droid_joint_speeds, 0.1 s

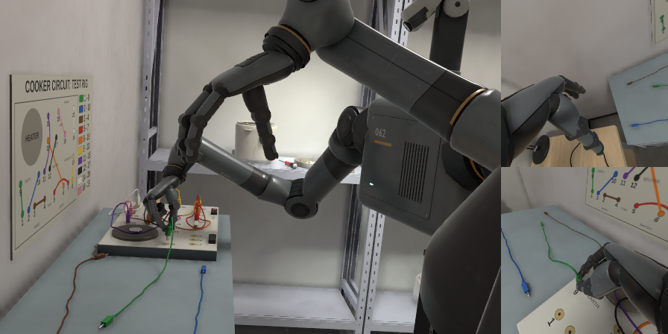R joints 4 37 26 99 71 -93 -5, 485 -435 78, -17 46 -87, 98 19 -9, 0, tips 18 36 123, 24 57 125, 6 45 63, -14 43 56. L joints 64 71 -31 124 71 -97 60, 547 184 372, 0 0 -100, -100 0 0, 96, tips 17 13 122, 29 -106 123, 6 -107 125, -18 -107 121. Torso joints 689. Base. Camera 769 811 468, -37 -91 -17, -93 36 8

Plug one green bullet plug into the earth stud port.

[-0.05, -0.04, 0.01, 0.01, -0.01, 0.07, -0.08, 0.99, 0.000, 0.000, 0.000, 0.000, 0.000, 0.000, 0.000, 0.000, 0.000, 0.000, 0.000, 0.000, -0.01, 0.01, 0.01, 0.00, 0.00, 0.00, 0.00, 0.00, 0.000, 0.000, 0.000, 0.000, 0.000, 0.000, 0.000, 0.000, 0.000, 0.000, 0.000, 0.000, 0.000, 0.000, 0.000, 0.00]
